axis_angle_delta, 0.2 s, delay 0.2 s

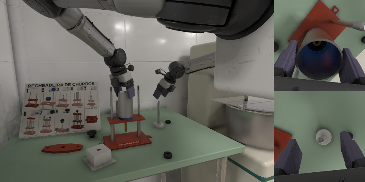R 651 -24 1010, 48 28 -83, 51 -86 0, 68. L 547 210 1048, 16 -27 -95, -86 -51 0, 69. Base. Camera -161 387 1174, 94 -31 -15, -32 -95 -1

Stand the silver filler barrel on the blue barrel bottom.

right position: 0.0 0.0 -0.2; gripper: 2.8
left position: 0.0 0.1 0.1; gripper: 9.4
